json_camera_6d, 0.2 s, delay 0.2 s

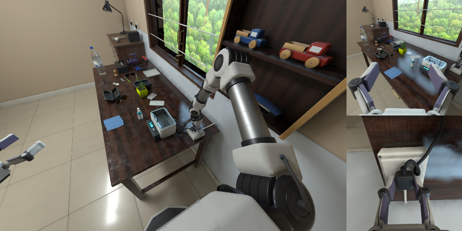R 166 90 853, 17 61 77, -48 -64 61, 35. L -470 78 387, 22 -65 73, 97 18 -13, 96. Camera 741, 0 -69 -72
{"right": {"position": [0.166, 0.090, 0.853], "rotation": [-0.862, 0.472, -0.183, -0.477, -0.637, 0.605], "gripper": 0.035}, "left": {"position": [-0.470, 0.078, 0.387], "rotation": [0.041, -0.737, -0.675, 0.975, 0.177, -0.134], "gripper": 0.096}}

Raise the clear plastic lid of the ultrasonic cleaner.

{"right": {"position": [0.166, 0.088, 0.854], "rotation": [-0.864, 0.470, -0.183, -0.477, -0.644, 0.599], "gripper": 0.056}, "left": {"position": [-0.470, 0.078, 0.388], "rotation": [0.042, -0.737, -0.675, 0.975, 0.178, -0.133], "gripper": 0.096}}
